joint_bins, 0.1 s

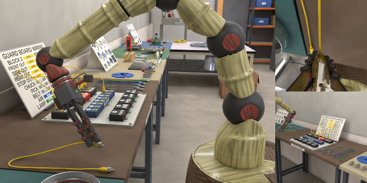R joints 14 19 22 84 16 86 -4, 515 -39 941, -42 39 -82, -33 -91 -27, 12. Torso joints 91. Base. Camera 572 812 1322, -22 -94 -27, -97 22 1

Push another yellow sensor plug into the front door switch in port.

132 120 126 129 124 125 128 1 128 128 128 128
